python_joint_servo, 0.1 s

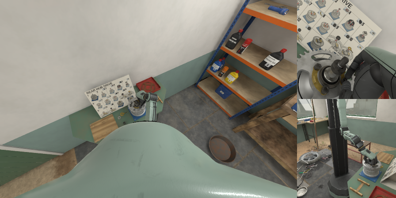R joints 7 6 93 27 -68 -43, 607 44 141, 6 4 -100, 83 55 8, 0, tips 22 43 128, 25 70 131, 8 52 82, -13 49 73. Torso joints 827. Base. Head -3 58. Camera 99 -4 992, 53 -3 -85, -5 -100 0
arm.servo_j([0.118, 0.108, 1.630, 0.480, -1.191, -0.759])
arm.gripper.move(0.000)
arm.move_thumb(0.022, 0.043, 0.128)
arm.move_index(0.025, 0.070, 0.131)
arm.move_middle(0.008, 0.052, 0.082)
arm.move_ring(-0.013, 0.049, 0.073)
torso.move(0.827)
base.move(0.000, 0.000, 0.000)
head.move(-0.055, 1.013)

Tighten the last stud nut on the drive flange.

arm.servo_j([0.057, 0.055, 1.694, 0.301, -1.089, -0.457])
arm.move_thumb(0.023, 0.051, 0.124)
arm.move_index(0.026, 0.061, 0.126)
arm.move_middle(0.008, 0.052, 0.078)
arm.move_ring(-0.013, 0.050, 0.070)
